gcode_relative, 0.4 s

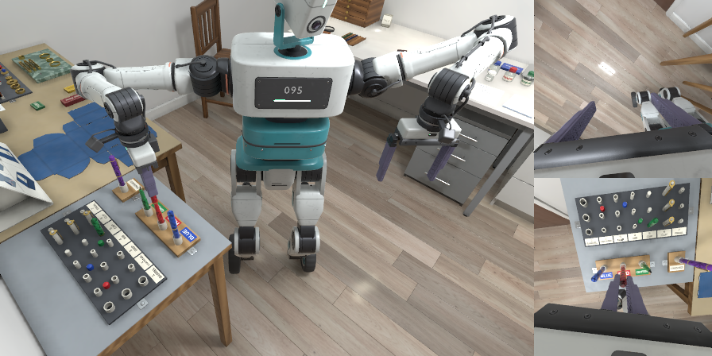R 317 -380 186, 0 0 -100, -87 -50 0, 15. L 327 295 242, 0 0 -100, 0 -100 0, 128. Base. Camera 919 -120 831, -70 6 -71, 4 100 4

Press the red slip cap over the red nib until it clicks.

T1 G91 G1 X0.1 Y-0.3 Z-9.8 A0.0 B0.0 C0.0 S0.2
